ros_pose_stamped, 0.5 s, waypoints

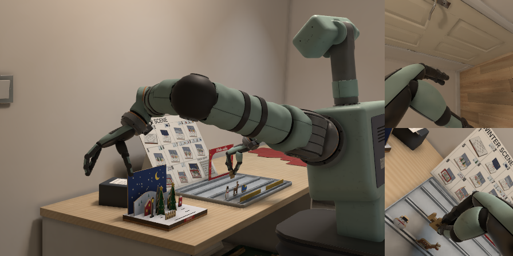R 540 -327 104, 5 0 -100, 100 -1 5, 0, tips 13 33 104, 18 43 106, 3 45 105. L 478 431 233, -23 29 -93, -73 -68 -3, 81, tips 13 10 103, 18 -89 104, 3 -90 105. Base. Camera -348 1404 508, 52 -84 -13, -85 -53 4
right_pose: {position: {x: 0.5396, y: -0.3271, z: 0.1041}, orientation: {x: 0.710, y: 0.703, z: 0.018, w: 0.019}}
right_gripper: {position: 0.0000}
right_thumb: {thumb_x: 0.0129, thumb_y: 0.0328, thumb_z: 0.1044}
right_index: {index_x: 0.0180, index_y: 0.0434, index_z: 0.1058}
right_middle: {middle_x: 0.0030, middle_y: 0.0447, middle_z: 0.1051}
left_pose: {position: {x: 0.4781, y: 0.4307, z: 0.2325}, orientation: {x: -0.902, y: 0.388, z: 0.167, w: 0.090}}
left_gripper: {position: 0.0806}
left_thumb: {thumb_x: 0.0129, thumb_y: 0.0104, thumb_z: 0.1031}
left_index: {index_x: 0.0182, index_y: -0.0891, index_z: 0.1043}
left_middle: {middle_x: 0.0034, middle_y: -0.0896, middle_z: 0.1055}
base: {forward: 0.0000, left: 0.0000, turn_left: 0.000}

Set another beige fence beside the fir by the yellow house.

right_pose: {position: {x: 0.5443, y: -0.1369, z: 0.0822}, orientation: {x: 0.709, y: 0.705, z: 0.020, w: 0.017}}
right_gripper: {position: 0.0005}
right_thumb: {thumb_x: 0.0154, thumb_y: 0.0453, thumb_z: 0.0996}
right_index: {index_x: 0.0177, index_y: 0.0408, index_z: 0.1046}
right_middle: {middle_x: 0.0032, middle_y: 0.0424, middle_z: 0.1041}
left_pose: {position: {x: 0.4780, y: 0.4312, z: 0.2323}, orientation: {x: -0.902, y: 0.389, z: 0.167, w: 0.089}}
left_thumb: {thumb_x: 0.0129, thumb_y: 0.0107, thumb_z: 0.1031}
left_index: {index_x: 0.0182, index_y: -0.0893, index_z: 0.1043}
left_middle: {middle_x: 0.0034, middle_y: -0.0898, middle_z: 0.1054}
base: {forward: 0.0000, left: 0.0001, turn_left: 0.000}
